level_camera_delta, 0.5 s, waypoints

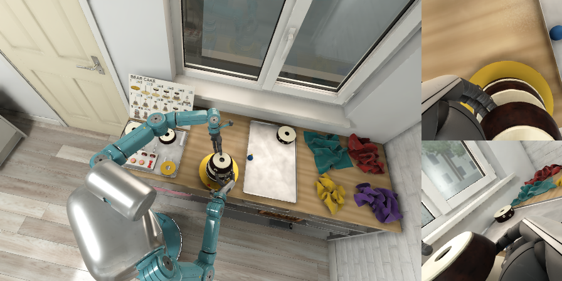R 148 1115 436, -24 24 94, 97 1 25, 41, tips 15 8 124, 15 85 125, 6 44 72. L 123 1083 533, 23 47 -85, 12 -88 -46, 55, tips 15 -12 124, 24 -82 125, 7 -82 125. Base. Camera 1263, 6 87 49, 100 -7 0

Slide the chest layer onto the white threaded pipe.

R502515494465500491504t500497500i500503500m500500502 L499514503500500500506t500503500i500497500m500497500 B500500500
